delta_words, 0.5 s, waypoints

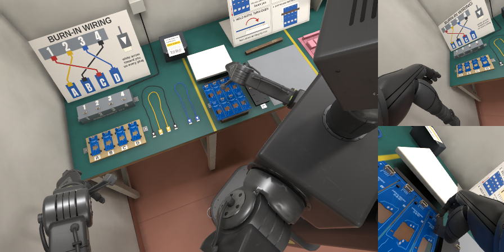R 115 906 649, 14 98 14, -31 -9 95, 0, tips 15 31 90, 16 46 92, 6 38 54, -8 35 49, -18 34 44. L -306 582 105, 0 100 0, 76 0 -65, 81, tips 13 10 103, 18 -89 104, 3 -90 105, -11 -90 102, -24 -88 86. Base. Camera 1738, -8 91 41, 100 9 0

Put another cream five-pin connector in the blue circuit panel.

R left 2 down 4 away 1t500503499i501495497m500500500r500501499l500500500 L right 1
